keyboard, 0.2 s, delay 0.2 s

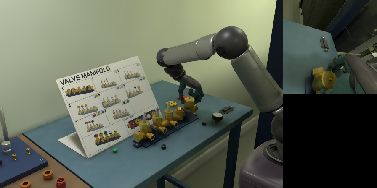R 205 545 1227, 0 100 1, 99 0 13, 40, tips 16 18 124, 24 73 125, 6 73 125, -10 43 56, -22 42 51. Base. Camera 632, 0 38 92, 100 1 0

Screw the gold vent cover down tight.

> e4 x15
